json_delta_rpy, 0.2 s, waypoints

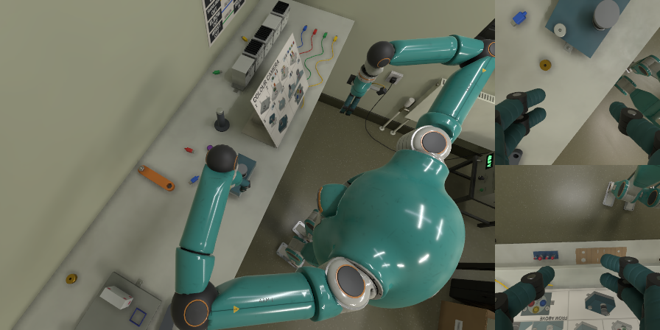R 300 -355 241, -1 0 -100, -25 97 1, 49, tips 0 -34 145, 12 33 147, -12 32 147. L 423 206 253, -1 0 -100, -73 -69 1, 69, tips 0 44 145, 12 -42 147, -12 -42 147. Base. Camera 250 337 969, 24 -31 -92, -77 -64 2

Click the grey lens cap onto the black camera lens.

{"done": true}
